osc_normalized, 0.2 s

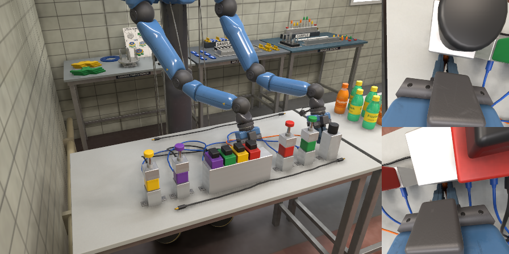R 650 83 915, 42 10 -90, 0 -99 -11, 13. L 648 437 917, 41 0 -91, 0 -100 0, 12. Base. Camera 1564 -519 1629, -83 30 -47, 35 94 -2

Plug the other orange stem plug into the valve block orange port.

[-0.014, 0.004, 0.006, 0.000, 0.000, 0.000, 1.00, -0.018, 0.003, 0.000, 0.000, 0.000, 0.000, 0.99, 0.002, 0.000, 0.000]
